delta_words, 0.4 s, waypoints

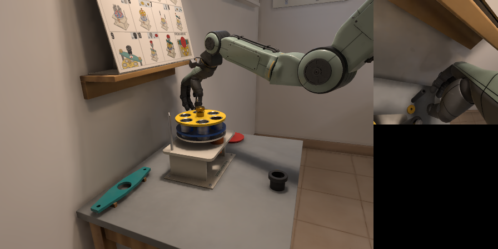R 11 241 910, -1 100 -1, -58 0 81, 25, tips 19 34 149, 31 78 150, 8 78 150, -13 49 80. Camera 397, -2 32 95, 100 6 0

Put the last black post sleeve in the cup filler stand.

R left 37 down 31 away 11 tipaway 0 open 1t500500500m500501500r500500500
